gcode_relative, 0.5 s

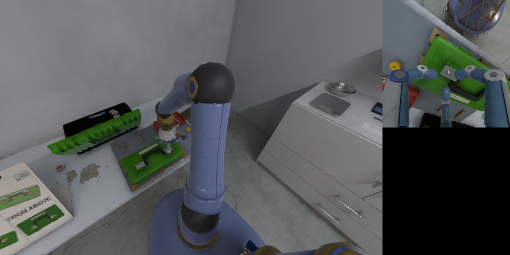R 407 -135 93, 3 2 -100, 9 100 3, 36, tips 0 -26 132, 23 13 132, -23 13 133. Base. Camera -3 96 724, 49 -47 -73, -69 -72 0

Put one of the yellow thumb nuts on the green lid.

G91 G1 X31.5 Y-109.7 Z11.5 A-0.9 B0.5 C-0.8 S36.9
